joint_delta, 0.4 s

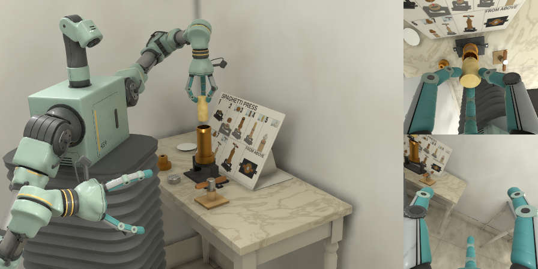R joints -11 39 53 135 -95 95 -144, 325 -308 284, 60 77 -21, 78 -62 -5, 142, tips 0 -82 147, 71 41 147, -71 41 147. L joints 11 104 17 127 -108 129 -24, 269 412 324, 0 0 -100, 95 -32 0, 36, tips 0 25 146, 23 -14 146, -22 -13 145. Torso joints 300. Base. Camera 819 -1272 807, -30 90 -33, 95 30 -4

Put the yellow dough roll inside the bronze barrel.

L520462461527462502514485t500495498i494505497m505503498 B500500500
